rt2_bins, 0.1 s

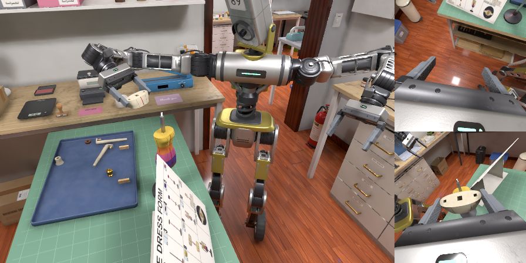R 418 -357 388, 31 80 -51, 93 -37 -1, 89. L 369 322 285, 50 -42 -76, -77 -62 -16, 110. Base. Camera 1099 -2 751, -81 -18 -56, -22 98 0

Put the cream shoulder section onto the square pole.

0 127 129 129 128 127 129 56 128 128 128 128 128 128 0 128 128 128
